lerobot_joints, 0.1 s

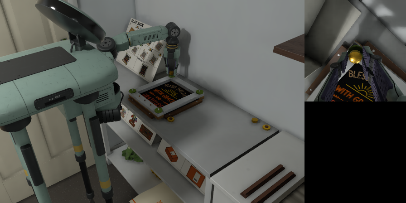R joints -65 113 88 84 70 95 -59, 744 203 70, 0 5 -100, 63 -78 -4, 30. Torso joints 569. Base. Camera -186 -972 848, 46 70 -55, 81 -58 -5
{"j1.pos": -65.0, "j2.pos": 112.6, "j3.pos": 88.0, "j4.pos": 84.3, "j5.pos": 70.2, "j6.pos": 95.2, "j7.pos": -58.9, "grip.pos": 25, "t1.pos": 568.5, "forward.pos": 0.0, "left.pos": 0.0, "turn_left.pos": 0.0}

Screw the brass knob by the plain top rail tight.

{"j1.pos": -65.3, "j2.pos": 112.4, "j3.pos": 87.7, "j4.pos": 84.4, "j5.pos": 70.2, "j6.pos": 95.1, "j7.pos": -73.8, "grip.pos": 25, "t1.pos": 569.1, "forward.pos": 0.0, "left.pos": 0.0, "turn_left.pos": 0.0}
